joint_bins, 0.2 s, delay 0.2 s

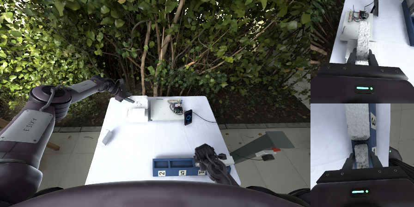R joints -32 26 -15 117 5 -85 110, 270 -275 69, 0 -26 -96, -100 -2 0, 49. L joints 78 22 -125 35 -16 60 -126, 655 156 190, 2 -71 -71, -100 -3 -1, 32. Torso joints 820. Base. Camera 130 0 805, 62 0 -78, 0 -100 0

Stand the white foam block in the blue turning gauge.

125 129 130 142 129 117 127 178 144 139 128 151 121 122 129 55 128 128 128 128
